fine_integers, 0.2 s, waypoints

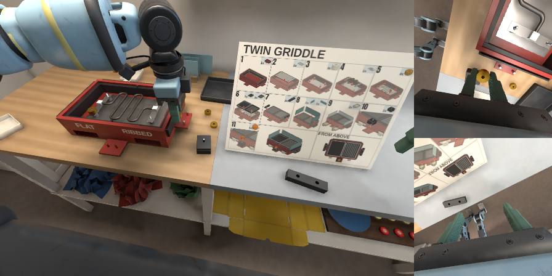R 426 -346 196, 1 0 -100, -25 -97 0, 80. L 518 153 127, 0 0 -100, 99 17 0, 25. Base. Head 10 50. Camera 198 13 433, 63 11 -77, 17 -98 0
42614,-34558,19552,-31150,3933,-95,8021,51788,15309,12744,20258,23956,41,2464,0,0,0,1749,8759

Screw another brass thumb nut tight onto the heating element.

42618,-34548,19507,-31157,3933,-79,8021,53717,19914,12944,18317,25473,47,0,5,17,1,1743,8758
